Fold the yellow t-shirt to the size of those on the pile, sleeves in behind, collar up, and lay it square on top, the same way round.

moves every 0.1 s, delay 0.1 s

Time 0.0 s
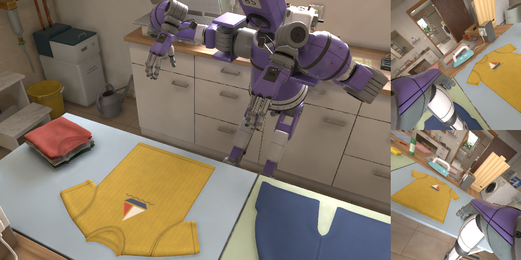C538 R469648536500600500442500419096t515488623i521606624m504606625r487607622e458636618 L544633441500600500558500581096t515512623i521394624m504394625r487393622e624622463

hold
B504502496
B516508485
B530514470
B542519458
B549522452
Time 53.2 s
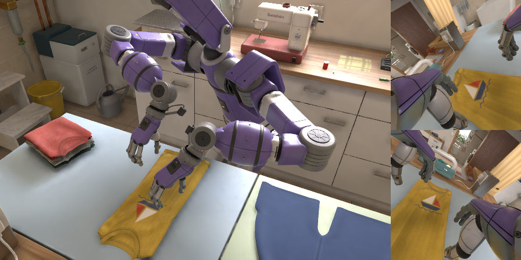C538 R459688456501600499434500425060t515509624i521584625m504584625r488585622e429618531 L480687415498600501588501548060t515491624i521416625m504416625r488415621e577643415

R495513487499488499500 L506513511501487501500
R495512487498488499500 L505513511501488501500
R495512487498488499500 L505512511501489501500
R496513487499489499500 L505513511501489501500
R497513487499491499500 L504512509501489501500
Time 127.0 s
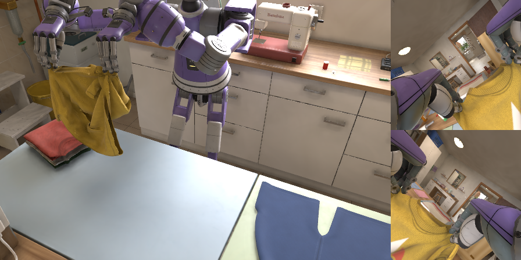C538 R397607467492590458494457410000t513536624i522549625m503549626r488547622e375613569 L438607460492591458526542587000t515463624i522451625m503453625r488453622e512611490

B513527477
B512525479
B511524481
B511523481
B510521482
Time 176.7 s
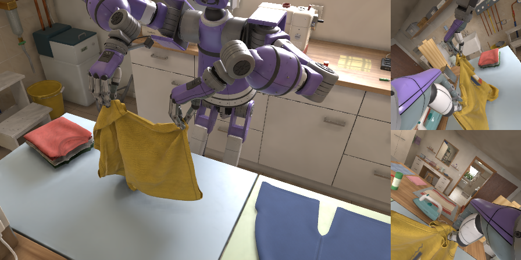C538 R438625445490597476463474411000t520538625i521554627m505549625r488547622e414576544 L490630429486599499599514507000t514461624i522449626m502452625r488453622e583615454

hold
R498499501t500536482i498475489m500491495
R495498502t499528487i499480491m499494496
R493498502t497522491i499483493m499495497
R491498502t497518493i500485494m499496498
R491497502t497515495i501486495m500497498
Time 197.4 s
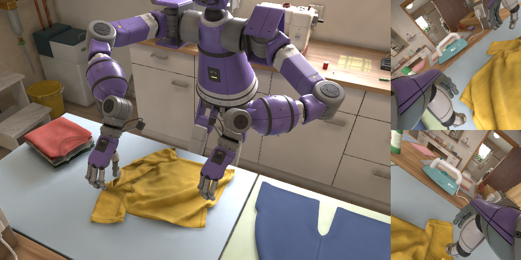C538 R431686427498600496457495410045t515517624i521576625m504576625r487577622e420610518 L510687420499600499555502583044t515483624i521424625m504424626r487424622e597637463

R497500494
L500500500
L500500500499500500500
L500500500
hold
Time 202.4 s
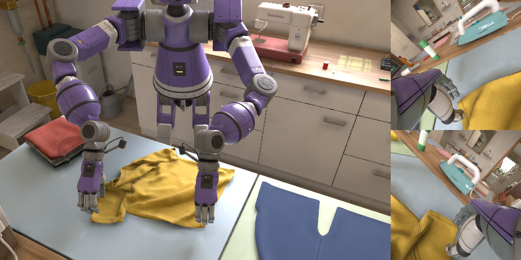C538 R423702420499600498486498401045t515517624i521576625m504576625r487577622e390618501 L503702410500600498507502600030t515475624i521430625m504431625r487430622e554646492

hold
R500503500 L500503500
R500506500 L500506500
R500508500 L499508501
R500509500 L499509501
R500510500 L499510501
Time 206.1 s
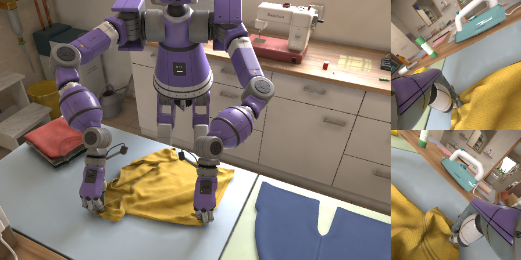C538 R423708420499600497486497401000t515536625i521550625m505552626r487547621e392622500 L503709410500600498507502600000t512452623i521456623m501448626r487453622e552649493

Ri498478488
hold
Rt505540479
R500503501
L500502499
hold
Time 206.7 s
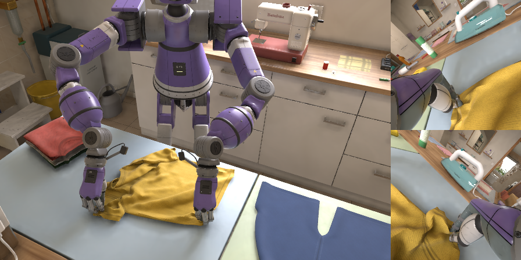C538 R424708421499600497486497401000t515537625i521550625m506552626r487547621e391622500 L503709410500600498507502600000t512452622i521456623m501448626r487453622e552649493

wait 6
L500502499
hold
R500503501
hold
hold
R500498501 L500497500
R500492501 L500492500
R500485501 L500486501
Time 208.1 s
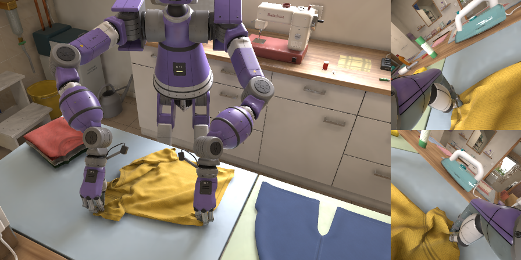C538 R424708421499600497486497401000t515537625i521550626m506552626r487547621e391622501 L503708410500600498507502600000t512452622i521456623m501448626r487453622e552649493

R500479501e496483502 L500481502
R501474503 L500477504
R501469504 L500475505
R501465509501499500500 L500473509500501500500e513487499
R502461513501497500500 L501470513
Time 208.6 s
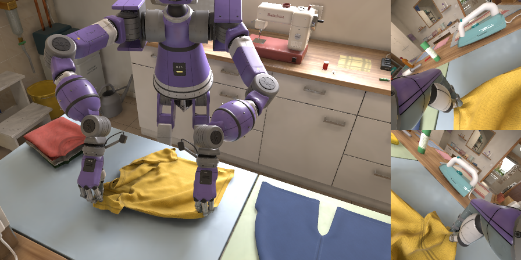C538 R424696422499600497486497401000t515538625i521550626m506552626r487547621e388614502 L503698411500600498507502600000t512451622i521456624m501448626r487453622e556645493

R502456518501495500500 L502467519501502500500
R502454521501494500500 L502468522502503500500
R502454523502494500500 L502469524501503500500
R503457524502494499500e486478520 L502471524501503500500t508469482
R503459523502494499500e487478521 L502472522501503499500
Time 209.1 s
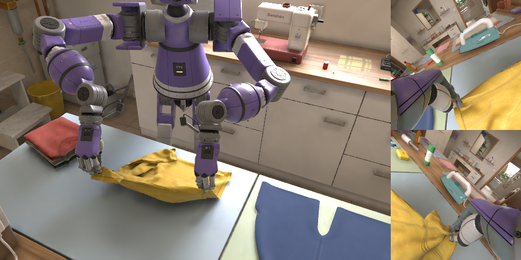C538 R425674431499600498494498400000t515538625i521550625m506551625r487547621e380602511 L503682421500600498511502599000t512451622i521456624m501448626r487453622e565639494

R502465520501495500500i497476488 L502477519502502499500
R501480511501497500500 L501487511
Rm499488494 L500497504501501500500
Rt505540479
Rm501488494
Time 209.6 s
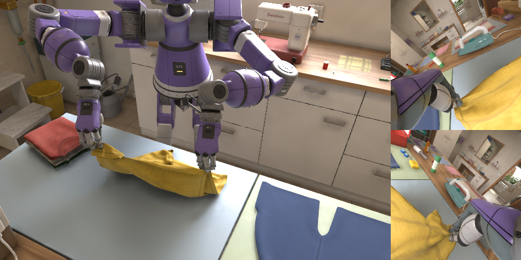C538 R426660440500600500502500400000t515539625i522549625m504550625r487547621e375595519 L504672429500600500514500599000t512451622i521456624m501448626r487453622e570635496

L500499500
Rt506538479i496476487
R500500500
hold
hold
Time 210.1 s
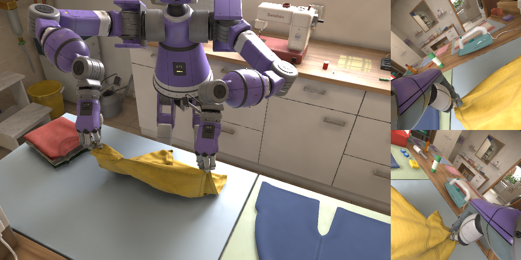C538 R426660439500600500502500400000t514540624i522549625m502549625r487547621e375595519 L504672429500600500514500599000t512451622i521456624m501448626r487453622e570635496

hold
hold
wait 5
R501489502500499500500 L501493507
R502478504500498500500 L503485515
R502469506500498500500 L504478521
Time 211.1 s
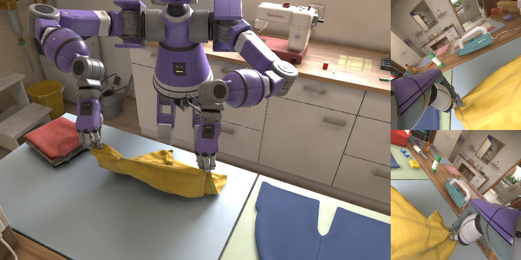C538 R426659439500600500502500400000t515541624i522550625m502549625r487547621e375595519 L504671430500600500514500599000t512451622i521456624m501448626r487453622e570635496

R503467508500498500500 L504477523
R503463510500497500500 L503473525e512486504
R502462511500497500500 L503471526501501500500
R502460513500497500500e499486511 L503469527501502500500
R502458516500497500500e499484513 L503467528
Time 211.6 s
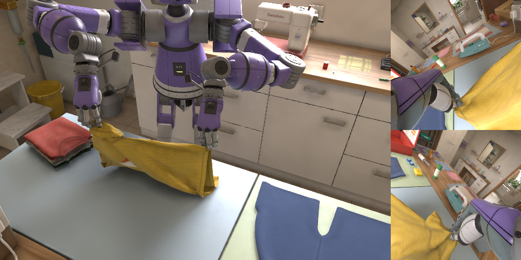C538 R427640444500600500507500400000t514541624i522549625m502549625r487547621e374589524 L506658442500600499515501599000t512451622i521455624m501448626r487453622e576629498

R502458518501497500500e499485513 L502465529501502500500
R502457519501497500500e497492511 L500463530
R501459520501497500500t506538479e497497508 L499463529501502500500
R500461522500497501500e496500507 L499462528500502500500
R499462525500497501500e495503506 L498462527500503499500
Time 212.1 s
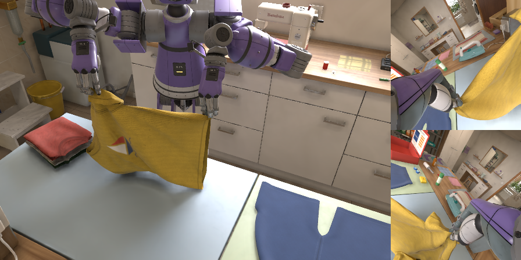C538 R428618453500600500512500401000t514541624i522549625m502549625r487547621e372584530 L507640458500600500518500598000t512451622i521455624m501448626r487453622e579620499

R498463529500497500500e495502507 L497462527501503499500e500468500
R496466530501497500500e495501509 L496464525501503500500e501460505
R495467532e496500509 L495464524501503500500e502461507
R494470533501498500500e496502507 L495465523501504500500e500464508
R493472533501498500500e496501508 L495467521501504500500e498469507
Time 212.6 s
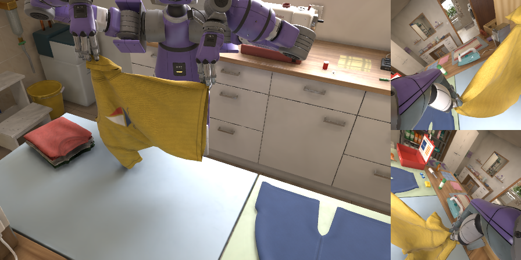C538 R427599468500600500517500401000t514541624i522550625m502549625r487547621e370585534 L505620471500600499523500597000t512451622i521455624m501448626r487453622e580604501

R492475531501498500500 L495469518500504500500e498470508
R493478529 L495473516500504500500e497474507
R494481527500499500500e497496511 L495475514500503500500e496480506
R495485522500498500500 L495480511501503500500e495483504
R497493512 L497490506e498492502
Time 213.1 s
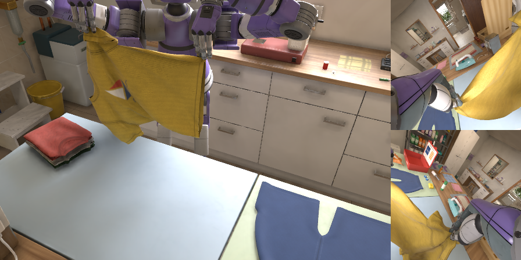C538 R424586485500600499520499402000t514541624i522550625m502549625r487547621e367583541 L503604481500600499529501596000t512450622i521455624m501448626r487453622e578589504

Le500494503
R500500500
hold
hold
Rm503489494
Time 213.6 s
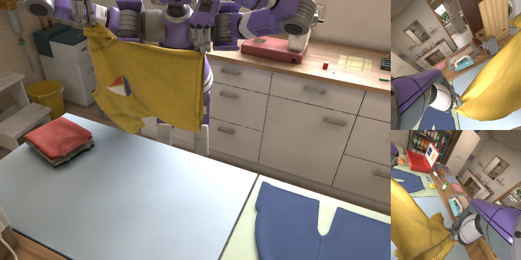C538 R423584488500600500521500402000t514541624i522550625m502549625r487547621e367584541 L502602482500600500531500595000t512450622i521455624m501448626r487453622e578586505

hold
Rm502488494
hold
hold
hold
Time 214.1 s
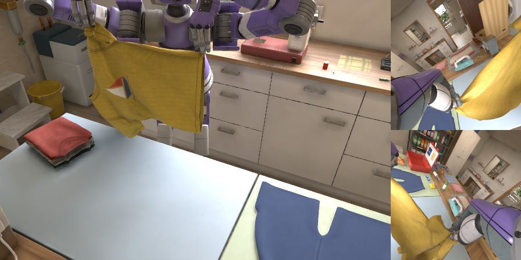C538 R423584488500600500521500402000t515541624i522550625m505550625r487547621e367584541 L502602482500600500531500595000t512450622i521455624m501448626r487453622e578586505

hold
hold
hold
hold
hold
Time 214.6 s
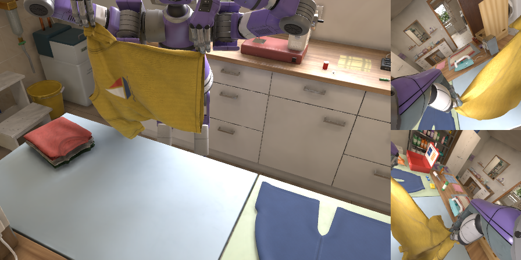C538 R423584488500600500521500402000t515541624i522550625m504549625r487547621e367584541 L502602482500600500531500595000t512450622i521455624m501448626r487453622e578586505

hold
hold
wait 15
R501505499 L500505500
R501511498 L500510500500499500500
R501514497 L501513499
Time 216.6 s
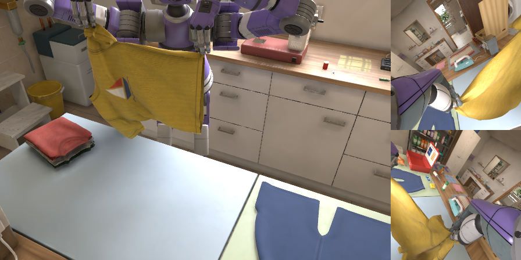C538 R423586488500600500521500402000t515541624i522550626m504549625r487547621e367584541 L502603482500600500531500595000t512450622i521455624m501448626r487453622e578587505

R501515496 L501514499500499500500
R501517495 L502516499
R501519493 L503519498500499500500
R501520491 L503520498500498500500
R501521490 L503521497500498500500
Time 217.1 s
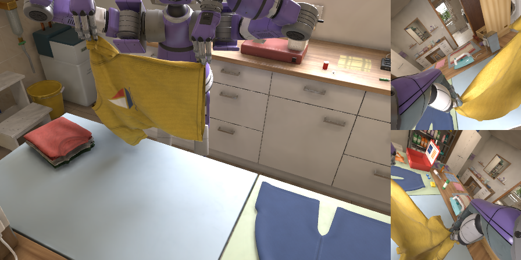C538 R423595485500600500521500402000t515541624i522550626m504549625r487547621e365588542 L503612482500600500529500596000t512450622i521455624m501448626r487453622e580591505

R501522487 L503521495499498500500
R502524484 L504523492499497500500
R502526479499500500500 L503525488499497500500
R502527476498500500500e500507495 L502526485499497500500
R502528473e501506493 L502528482498496500500
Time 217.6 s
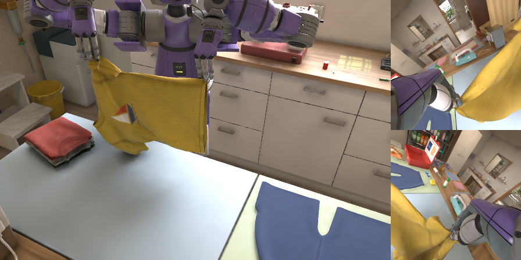C538 R424607476500600499521499402000t515541624i522550626m504549625r487547621e364593540 L505624477500600499524501597000t512450622i521455624m501448626r487453622e583598505

R503529471498500500500e501507491 L502528479498496500500
R503530470498500500500 L502528478498496500500
R502530470497501500500 L502529477498497500500
R502530471 L503530475498497500500
R502530470497500499500 L503529473498497500500
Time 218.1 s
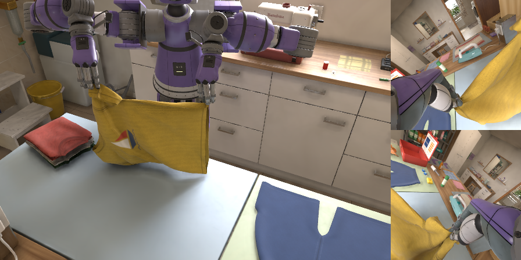C538 R425623461500600496521496402000t515541624i522550626m504549625r487547621e365597534 L505639466501600496518504598000t512450622i521455624m501448626r487453622e583606503

R502530469 L503529471498497500500
R502531468498500500500 L502530469497497500500e497514496
R503530469497500500500e507506485 L502529469497497501500e498512497
R502530470 L503529470498497501500
R502529470497500499500 L503528471498497500500
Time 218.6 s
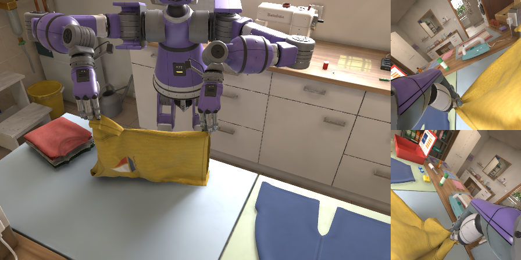C538 R427639444500600493521493403000t515541624i522550625m504549625r487547621e368602526 L507655450500600493513507599000t512450622i521455624m501448626r487453622e582614501

R502529471 L502527471498497500500
R502528472498500500500 L502528472498497500500
R502527472 L502528473498498500500
R502526473498501500500 L502526474498498501500
R502525474 L502525474498498501500
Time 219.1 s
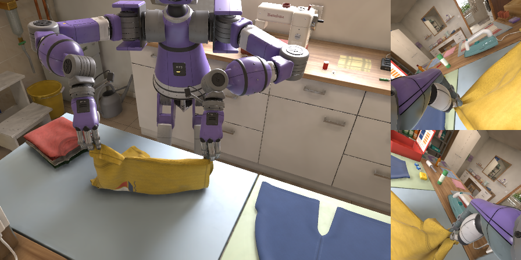C538 R428654429501600491521491403000t515541624i522550625m504549625r487547621e374607517 L508670435501600491508509599000t512450622i521455624m501448626r487453622e578622498

R502524476498500500500 L502524475498498500500e490509494
R502524476498500500500 L502524476498498500500
R501523477498500500500 L502522477498498500500
R501522478 L502522479498498500500
R502520480498500500500 L501520480
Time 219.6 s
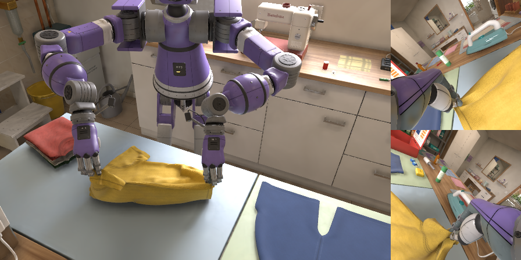C538 R429667417501599488521489403000t515541624i522550625m504549625r487547621e381613509 L509682422501599488505512599000t512450622i521455624m501448626r487453622e573628496

R502518482 L501519481499499501500
R501517483 L501517482499498501500
R501516484 L501516484
R501515485499500499500 L501515485499499500500
R501512487 L501512487
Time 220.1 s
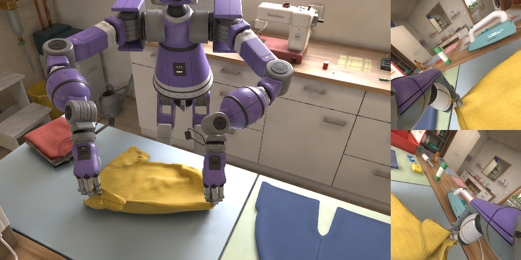C538 R429676407501599487521488403000t515541624i522550625m504549625r487547621e388618503 L509692413501599487502513599000t512450622i521455624m501448626r487453622e567633493

R500507493 L501507493
hold
hold
R500500500499500500500 L500500500499499500500
R500500500 L500500500
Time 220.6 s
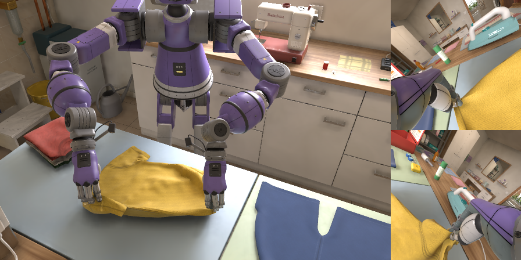C538 R429679405501599487521487403000t515541624i522550625m504549625r487547621e391621501 L510694410501599486502514599000t512450622i521455624m501448626r487453622e564635492

Le500496499
hold
hold
hold
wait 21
R500502506500501500500 L500501502499501500500
